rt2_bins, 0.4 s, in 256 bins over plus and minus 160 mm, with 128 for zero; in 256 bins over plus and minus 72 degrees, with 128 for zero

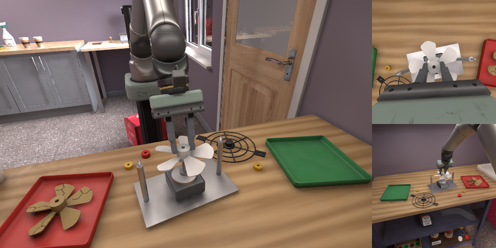R 723 20 986, 39 1 -92, 3 -100 0, 31. Base. Camera 1082 -63 1258, -84 22 -50, 27 96 -3

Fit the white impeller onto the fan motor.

0 128 128 120 128 128 128 255 128 128 128
